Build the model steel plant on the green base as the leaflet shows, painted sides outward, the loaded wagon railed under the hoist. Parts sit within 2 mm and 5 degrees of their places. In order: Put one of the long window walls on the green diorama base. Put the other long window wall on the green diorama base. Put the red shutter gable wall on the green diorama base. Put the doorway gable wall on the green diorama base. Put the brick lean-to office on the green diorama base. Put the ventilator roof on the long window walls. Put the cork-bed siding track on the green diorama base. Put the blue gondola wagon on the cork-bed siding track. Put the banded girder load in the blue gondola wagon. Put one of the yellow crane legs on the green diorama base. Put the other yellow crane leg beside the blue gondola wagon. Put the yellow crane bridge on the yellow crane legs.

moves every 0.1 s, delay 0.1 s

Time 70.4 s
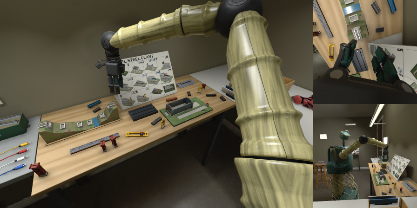C538 R443599415495600499503501600054e553513367 E478538

R467515510502487489500
R473518514503487488500
R480524519503487488500
R487531522503488489500
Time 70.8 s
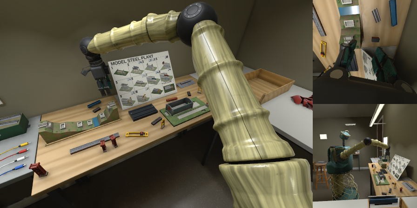C538 R428606419513599502482501598054e526520368 E478538

R496534522504490491500
R504531517503493494500e484515502
R508524512502496497500
R508518507502498499500
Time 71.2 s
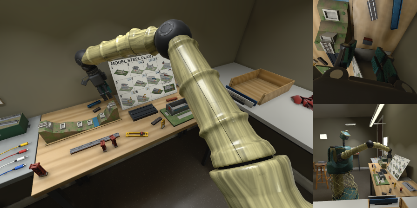C538 R425620428526596508468501595054e513530369 E478538

R505512503
R502506501
hold
hold
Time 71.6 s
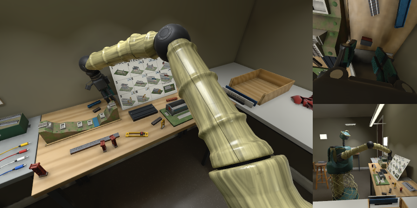C538 R427626430527596509466500594054e513532370 E478538

R501500500
hold
hold
hold
